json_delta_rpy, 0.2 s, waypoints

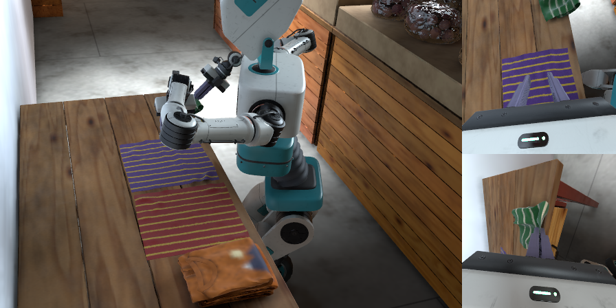R 355 -405 827, 66 27 -70, -65 -27 -71, 3. L 377 13 932, 19 -46 -87, -92 -38 0, 46. Base. Camera 99 1638 1864, 3 -85 -53, -100 -7 6

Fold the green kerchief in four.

{"right": {"position": {"x": -1.8, "y": -1.1, "z": -1.9}, "rotation": {"roll": 0.3, "pitch": -0.1, "yaw": 0.1}}, "left": {"position": {"x": 0.1, "y": 0.0, "z": -0.1}}}
